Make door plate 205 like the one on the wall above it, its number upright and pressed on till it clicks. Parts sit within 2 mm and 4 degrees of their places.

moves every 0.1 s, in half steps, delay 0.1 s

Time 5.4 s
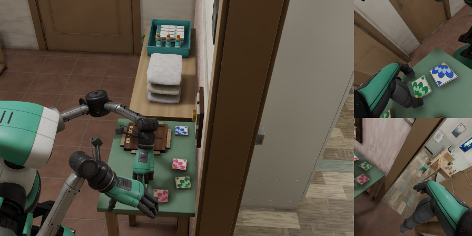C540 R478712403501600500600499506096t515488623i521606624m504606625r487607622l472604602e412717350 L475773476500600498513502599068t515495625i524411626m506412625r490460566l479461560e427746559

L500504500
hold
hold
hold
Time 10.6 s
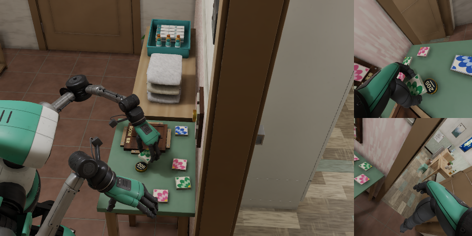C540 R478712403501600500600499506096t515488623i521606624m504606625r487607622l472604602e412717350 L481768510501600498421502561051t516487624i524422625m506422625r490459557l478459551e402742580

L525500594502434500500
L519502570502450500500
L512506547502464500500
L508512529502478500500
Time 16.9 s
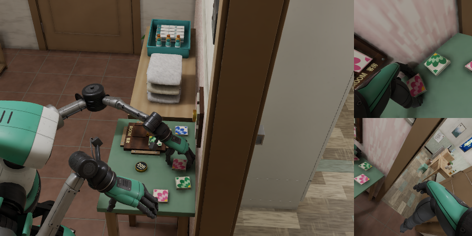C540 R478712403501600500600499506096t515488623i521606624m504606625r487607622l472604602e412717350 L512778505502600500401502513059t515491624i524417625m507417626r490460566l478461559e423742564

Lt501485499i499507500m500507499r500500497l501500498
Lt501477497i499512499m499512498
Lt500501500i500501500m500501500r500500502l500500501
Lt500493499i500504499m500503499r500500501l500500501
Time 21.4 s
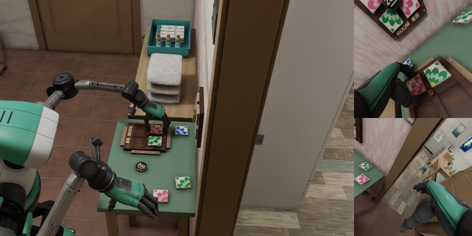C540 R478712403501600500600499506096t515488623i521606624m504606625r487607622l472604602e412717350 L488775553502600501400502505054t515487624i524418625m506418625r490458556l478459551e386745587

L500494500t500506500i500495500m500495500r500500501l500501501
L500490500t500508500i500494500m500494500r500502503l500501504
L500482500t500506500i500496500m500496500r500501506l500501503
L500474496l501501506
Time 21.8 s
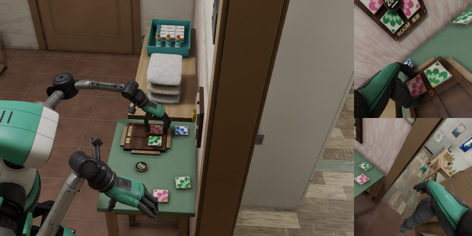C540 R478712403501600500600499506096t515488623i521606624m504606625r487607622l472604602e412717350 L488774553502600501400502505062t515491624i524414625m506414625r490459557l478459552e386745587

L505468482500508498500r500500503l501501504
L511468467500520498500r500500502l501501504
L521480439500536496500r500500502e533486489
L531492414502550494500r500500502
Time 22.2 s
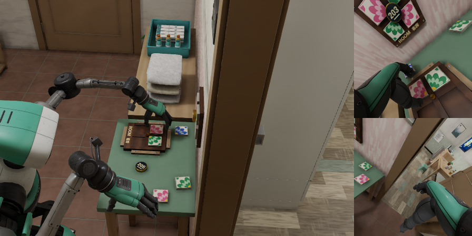C540 R478712403501600500600499506096t515488623i521606624m504606625r487607622l472604602e412717350 L489768549503600501401503512069t515495624i524411625m506412625r490460563l479461558e389744586

L538498393502562494500r500500502
L544502379504568494500
L546502375505572492500
L546500375505572492500e591500437
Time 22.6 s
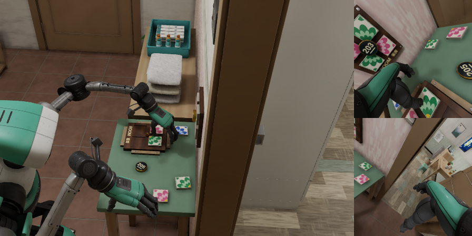C540 R478712403501600500600499506096t515488623i521606624m504606625r487607622l472604602e412717350 L497767527507600501415505553069t515495624i524411625m506412625r490460565l479461560e403742580

L546500375507572492500e594498421
L544500375507572492500e593498407
L539508387506566494500e580502402
L534516402506556494500e566502403
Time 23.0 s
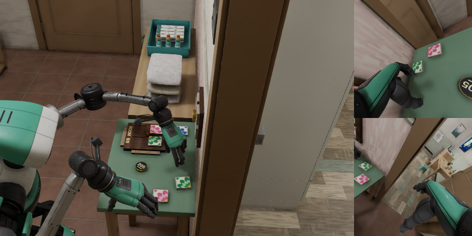C540 R478712403501600500600499506096t515488623i521606624m504606625r487607622l472604602e412717350 L508767500512599500456505590069t515495624i524411625m506412625r490460566l479461560e424742563

L526522426504542494500
L518528449504528496500
L510520473502516496500
L505508486502510498500
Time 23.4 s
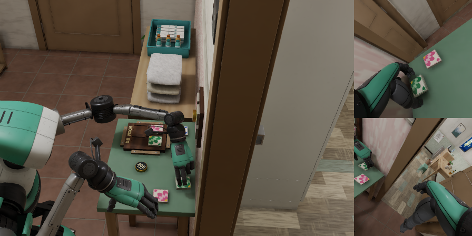C540 R478712403501600500600499506096t515488623i521606624m504606625r487607622l472604602e412717350 L514772483514599499488502599069t515495624i524411625m506412625r490460566l479461560e435743545

L502502496
L500504498
hold
hold
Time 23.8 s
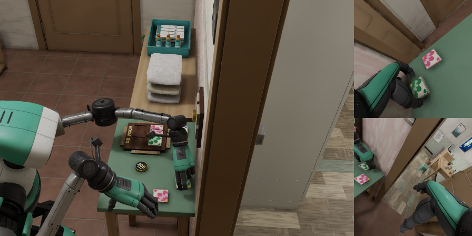C540 R478712403501600500600499506096t515488623i521606624m504606625r487607622l472604602e412717350 L514774481515599500492501600069t515495624i524411625m506412625r490460566l479461560e436744542

hold
hold
L496498502
L492500503
L492504503
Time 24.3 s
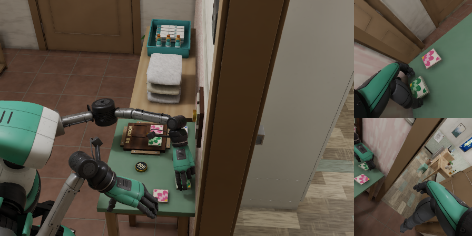C540 R478712403501600500600499506096t515488623i521606624m504606625r487607622l472604602e412717350 L514774481515599500492501600069t515495624i524411625m506412625r490460566l479461560e436744542

L494508504
L496512504
L496516502
L498514500
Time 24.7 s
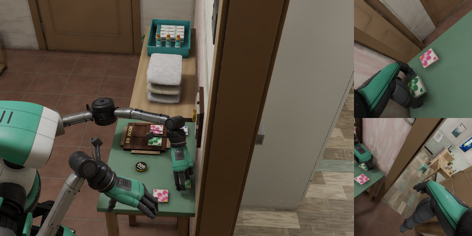C540 R478712403501600500600499506096t515488623i521606624m504606625r487607622l472604602e412717350 L513776482515599500492501600069t515495624i524411625m506412625r490460566l479461560e435745545

L500510500
hold
hold
hold
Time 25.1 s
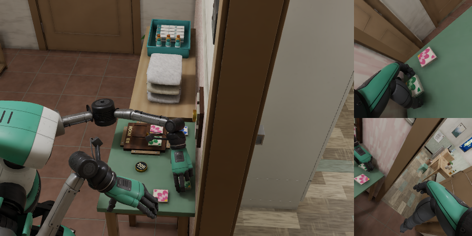C540 R478712403501600500600499506096t515488623i521606624m504606625r487607622l472604602e412717350 L513778482515599500492501600069t515495624i524411625m506412625r490460566l479461560e435746545

Lt500494500i500505500m500506500
Lt500489500i500511500m500511500
Lt500497500i500501500m500501500
Lt501492500i500503500m500503499r500500499l500499498
Lt501483498i499507499m500508498r500500497l501500497
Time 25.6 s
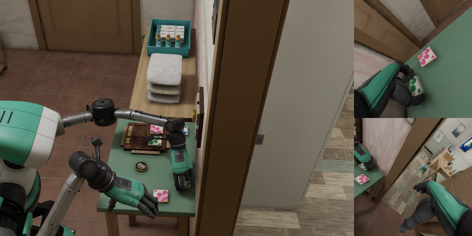C540 R478712403501600500600499506096t515488623i521606624m504606625r487607622l472604602e412717350 L513778482515599500492501600055t515488624i524418626m506419626r490460566l479461560e435746545

Lt501478497i499512499m500512498l501500497
Lr500500497l501500497
Lt501479496i499512499m499512498r500500497
L498494500l500500498
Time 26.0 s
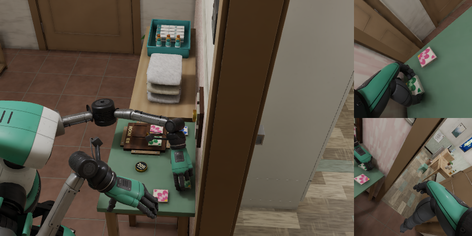C540 R478712403501600500600499506096t515488623i521606624m504606625r487607622l472604602e412717350 L513778482515599500492502600051t515485624i524419625m507420625r490460562l479461556e435746545

L498482500r500500497l500500498
L495470508m500511498l500499498
L486462519
L473460540500502500500i499513498m500508498r500499498l500499498
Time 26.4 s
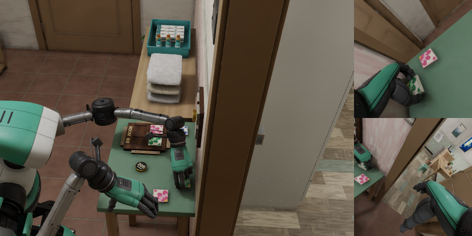C540 R478712403501600500600499506096t515488623i521606624m504606625r487607622l472604602e412717350 L513776482515599500492502600049t515484624i524419626m506422625r490460559l479461554e435745545

L459464563500504500500e467488560
L447476582500504500500e454496575
L438490598500506500500r500499499l500499499e439508584
L434498605500506500500e431512583
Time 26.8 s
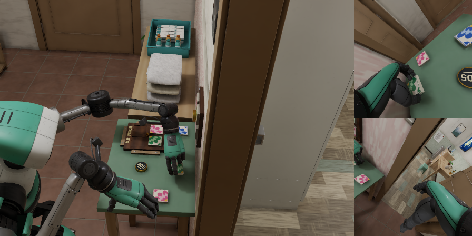C540 R478712403501600500600499506096t515488623i521606624m504606625r487607622l472604602e412717350 L504768495516599500494501600049t515484624i524419625m506422625r490459557l478459552e428743557

L431500607500506502500e426512576
L431500607500506502500t502479496r499499499e427510567
L431500609500506502500e425508558
L431500609500506502500e422504552
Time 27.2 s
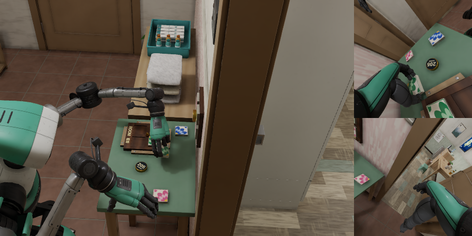C540 R478712403501600500600500506096t515488623i521606624m504606625r487607622l472604602e412717350 L490768518517599498499502600049t515484624i524419625m506422625r490458556l478458551e412746574

L431500607500506502500e422502544
L434500601500506502500e429500535
L441500592
L452502575502504502500
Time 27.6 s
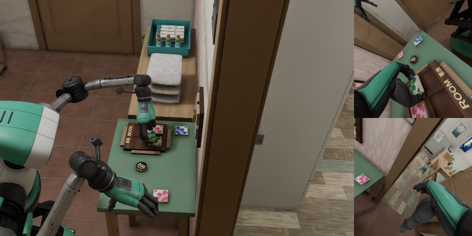C540 R478712403501600500600499506096t515488623i521606624m504606625r487607622l472604602e412717350 L477768538516599498502502600049t515484624i524419625m506422625r490458556l478458551e395746584

L466506554502504502500
L479508533
L488510519
L493510510
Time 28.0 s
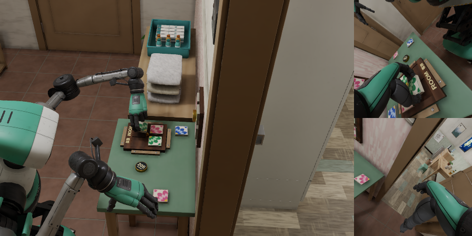C540 R478712403501600500600499506096t515488623i521606624m504606625r487607622l472604602e412717350 L468769553516599497505502600049t515484624i524419625m506422625r490458556l478458551e387746587

L498508504
L500504500
hold
hold
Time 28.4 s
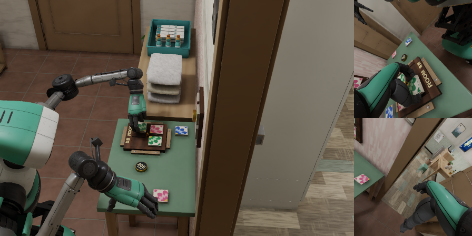C540 R478712403501600500600499506096t515488623i521606624m504606625r487607622l472604602e412717350 L467771554515599498505502600049t515484624i524419625m506422625r490458556l478458551e386747587

hold
L496500502497500490500
L494500504493500481500
L492504503494500479500
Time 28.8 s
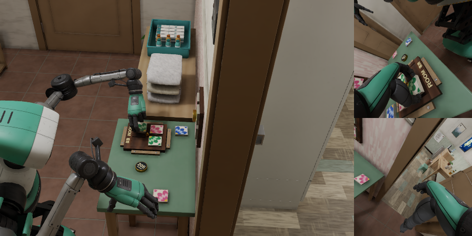C540 R478712403501600500600499506096t515488623i521606624m504606625r487607622l472604602e412717350 L467771554520598496505503600049t515484624i524419625m506422625r490458556l478458551e384747587

L494508502493502481500
L496510502495502486500
L498510502
L498508500
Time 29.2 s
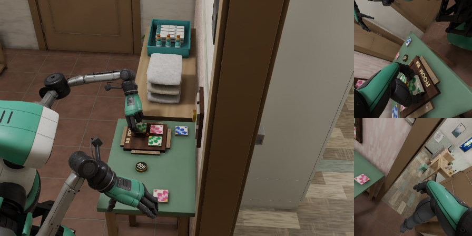C540 R478712403501600500600499506096t515488623i521606624m504606625r487607622l472604602e412717350 L466773555531595492506506600049t515484624i524419625m506422625r490458556l478458551e376746589

L498508500
L500506500
L500504500500500498500
L500502500
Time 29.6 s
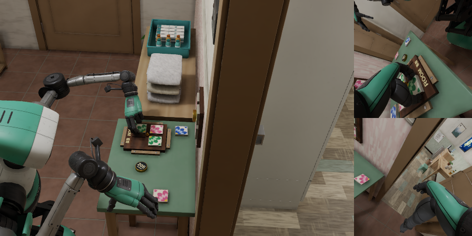C540 R478712403501600500600499506096t515488623i521606624m504606625r487607622l472604602e412717350 L466774555532595492506506600049t515484624i524419625m506422625r490458556l478458551e376747589

hold
hold
hold
Lt501484498i499510499m500506499r500499500
L500498500t500495500i500503500m500502500
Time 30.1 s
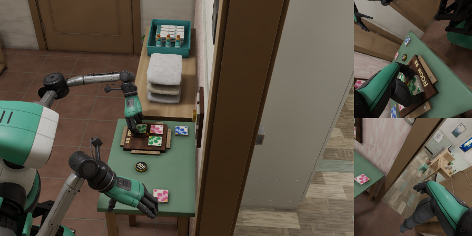C540 R478712403501600500600499506096t515488623i521606624m504606625r487607622l472604602e412717350 L466775555532594492506506600049t515484624i524419625m506422625r490458556l478458551e375747589

Lt500501500i500499500m500499500r500501500
Lt500501500i500499500m500498500r500501500
Lt500502500i500498500m500497500
L498496500t500502500i500498500m500497500
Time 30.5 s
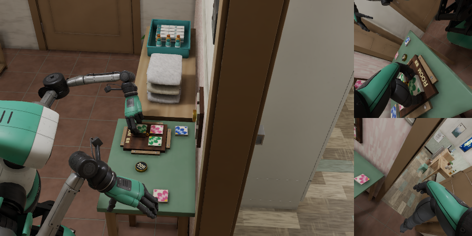C540 R478712403501600500600499506096t515488623i521606624m504606625r487607622l472604602e412717350 L466774555532594492506506600052t514486624i524417626m506421625r490458556l478458551e375747589

L498494500t500506500i500495500m500494500r500500501l500501501
L500490500t501508500i500494500m500492500r500502503
L500484500i500497500r500501506l501502505
L500476498l501501504
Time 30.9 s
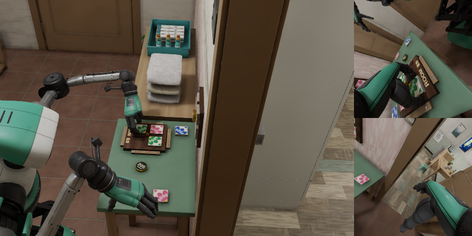C540 R478712403501600500600499506096t515488623i521606624m504606625r487607622l472604602e412717350 L466773555532594492506506600066t515493625i524412626m506413625r490460558l478459552e375746589

L503472486500500502500t500501500r500500503l501502504
L510472469500498504500r500500502l501501503
L520482443502500506500r500500502
L526492422501500508500r500500502l500500502
